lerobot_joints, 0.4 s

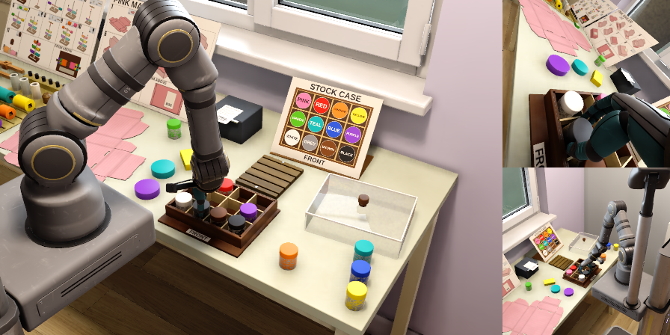R joints 35 42 11 130 93 28 -162, 376 -19 49, -3 2 -100, 70 71 -1, 37, tips 13 14 104, 18 63 106, 3 63 105. Torso joints 582. Base. Camera -359 -742 894, 64 50 -58, 63 -78 2
{"j1.pos": 34.8, "j2.pos": 41.7, "j3.pos": 11.4, "j4.pos": 130.1, "j5.pos": 93.1, "j6.pos": 27.8, "j7.pos": -162.3, "grip.pos": 46, "thumb_x.pos": 13.1, "thumb_y.pos": 13.7, "thumb_z.pos": 104.4, "index_x.pos": 17.6, "index_y.pos": 63.0, "index_z.pos": 105.5, "middle_x.pos": 3.3, "middle_y.pos": 63.1, "middle_z.pos": 105.1, "t1.pos": 582.3, "forward.pos": 0.0, "left.pos": 0.0, "turn_left.pos": 0.0}

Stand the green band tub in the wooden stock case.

{"j1.pos": 33.0, "j2.pos": 34.7, "j3.pos": 13.1, "j4.pos": 132.8, "j5.pos": 91.7, "j6.pos": 26.7, "j7.pos": -154.4, "grip.pos": 74, "thumb_x.pos": 13.0, "thumb_y.pos": 2.6, "thumb_z.pos": 104.4, "index_x.pos": 17.6, "index_y.pos": 75.9, "index_z.pos": 105.5, "middle_x.pos": 3.3, "middle_y.pos": 75.6, "middle_z.pos": 105.2, "t1.pos": 582.3, "forward.pos": -0.1, "left.pos": 0.0, "turn_left.pos": 0.0}
